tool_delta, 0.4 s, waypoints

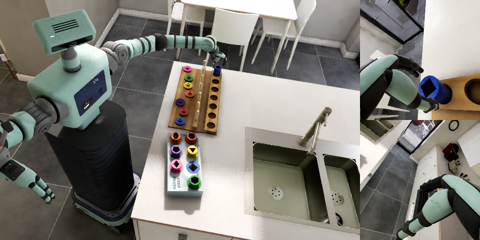R -317 657 290, 0 100 0, 89 0 -46, 81, tips 13 -10 103, 18 89 104, 3 90 105. L 325 1060 1325, 0 100 0, -91 0 -40, 60, tips 12 -3 105, 21 -75 105, 6 -76 105. Base. Camera 1160, 6 77 63, 100 -8 0

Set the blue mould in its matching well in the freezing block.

R500500500500500500500 L500500518500500500501t500500500i500500500m500500500 B500500500
